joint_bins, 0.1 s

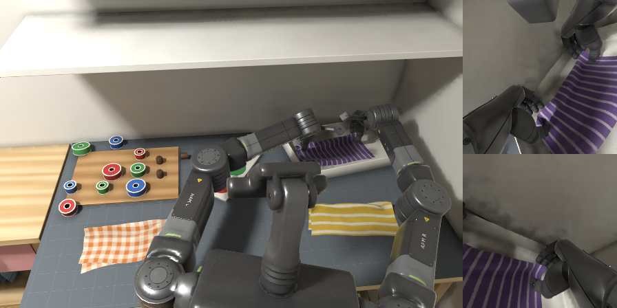R joints 110 20 -79 38 -107 54 -168, 836 -216 29, 14 1 -99, 98 13 14, 32, tips 15 23 124, 21 70 125, 4 70 125, -13 70 121, -28 72 109. L joints 112 -1 -85 52 53 -69 57, 759 -46 29, 14 0 -99, -99 1 -14, 32, tips 15 -23 124, 21 -71 125, 4 -70 125, -12 -71 121, -28 -73 109. Torso joints 97. Base. Camera -251 19 855, 73 14 -67, 19 -98 1

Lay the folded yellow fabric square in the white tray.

128 129 128 129 128 128 129 84 128 128 128 128 128 128 128 128 128 128 128 128 128 128 128 128 128 128 128 128 128 128 84 128 128 128 128 128 128 128 128 128 128 128 128 128 128 128 128 128 128 128
